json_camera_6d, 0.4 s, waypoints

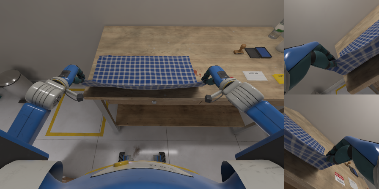R 299 -72 595, 0 12 99, 0 -99 12, 0, tips 14 38 125, 22 48 125, 4 50 126. L -287 -76 597, 0 12 99, 0 99 -12, 0, tips 14 -39 125, 20 -52 126, 4 -49 125. Base. Head 0 58. Camera 1499, 0 -54 -84
{"right": {"position": [0.299, -0.072, 0.595], "rotation": [-1.000, 0.004, -0.004, -0.005, -0.993, 0.118], "gripper": 0.000, "thumb": [0.014, 0.038, 0.125], "index": [0.022, 0.048, 0.125], "middle": [0.004, 0.050, 0.126]}, "left": {"position": [-0.287, -0.076, 0.597], "rotation": [1.000, 0.001, 0.001, 0.000, 0.993, -0.119], "gripper": 0.000, "thumb": [0.014, -0.039, 0.125], "index": [0.020, -0.052, 0.126], "middle": [0.004, -0.049, 0.125]}, "base": [0.000, 0.000, 0.000], "head": [-0.001, 1.012]}

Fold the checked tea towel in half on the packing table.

{"right": {"position": [0.299, -0.076, 0.601], "rotation": [-1.000, 0.004, -0.004, -0.004, -0.992, 0.126], "gripper": 0.000, "thumb": [0.016, 0.054, 0.120], "index": [0.020, 0.039, 0.122], "middle": [0.005, 0.045, 0.123]}, "left": {"position": [-0.287, -0.080, 0.603], "rotation": [1.000, 0.001, 0.001, 0.000, 0.992, -0.126], "gripper": 0.000, "thumb": [0.016, -0.055, 0.120], "index": [0.020, -0.040, 0.121], "middle": [0.004, -0.045, 0.123]}, "base": [0.101, -0.002, 0.003], "head": [-0.002, 1.011]}
